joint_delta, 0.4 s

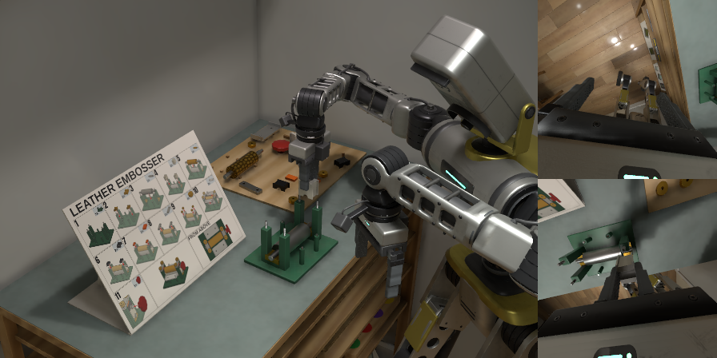R joints 90 79 -74 131 100 -102 107, 311 -300 170, 0 0 -100, -81 -58 0, 27. L joints 123 45 -97 111 -63 97 -113, 369 165 264, 0 0 -100, 0 -100 0, 110. Torso joints 414. Base. Camera 862 1045 1045, -27 -81 -51, -95 32 -1

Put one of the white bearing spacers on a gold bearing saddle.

R493500497502494508501474 L500500500500500500500500 B500500500
